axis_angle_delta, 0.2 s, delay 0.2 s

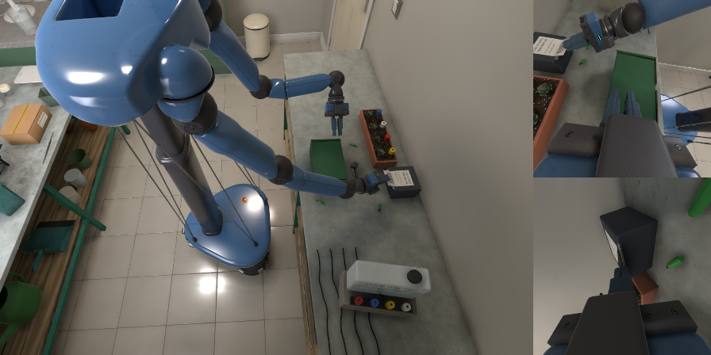R 743 -123 88, 89 35 -31, -33 0 -94, 0. L 558 68 176, -1 -79 -61, -100 3 -3, 13. Base. Camera 250 -732 1161, -1 52 -85, 100 -5 -4

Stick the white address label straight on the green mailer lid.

right position: 0.0 0.1 1.8; rotation: -0.22 0.97 0.13 0.6
left position: 0.0 0.0 0.0
base: 0.0 0.0 0.0
